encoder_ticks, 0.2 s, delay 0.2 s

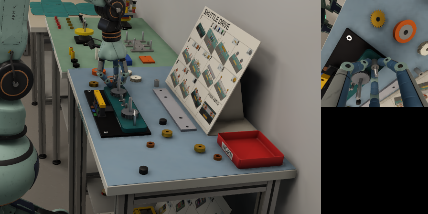R joints -18 -12 131 -6 44 12, 298 89 42, 10 2 -99, 98 16 11, 17, tips 0 -16 146, 15 8 147, -14 8 146. Torso joints 147. Base. Camera -41 -1401 639, 29 87 -40, 95 -29 8
1847,1915,3540,1976,2546,2186,17,0,-16,146,15,8,147,-14,8,146,147,0,0,2048

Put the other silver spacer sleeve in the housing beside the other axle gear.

1847,1915,3540,1976,2547,2186,29,0,-22,147,20,11,147,-19,11,146,147,0,0,2048
